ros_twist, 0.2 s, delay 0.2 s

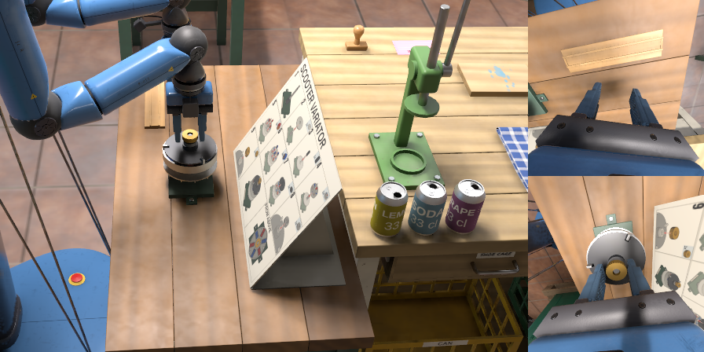R 407 -66 130, 0 0 -100, 100 2 0, 41. L 389 223 87, 0 0 -100, 37 93 0, 52. Base. Camera 357 -1367 1169, 12 74 -66, 99 -12 6

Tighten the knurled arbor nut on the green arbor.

right_twist: {linear: {x: 0.001, y: 0.000, z: 0.002}, angular: {x: 0.00, y: 0.00, z: 2.05}}
right_gripper: {position: 0.041}
left_twist: {linear: {x: 0.000, y: 0.000, z: 0.000}, angular: {x: 0.00, y: 0.00, z: 0.00}}
left_gripper: {position: 0.052}
cmd_vel: {linear: {x: 0.000, y: 0.000}, angular: {z: 0.00}}
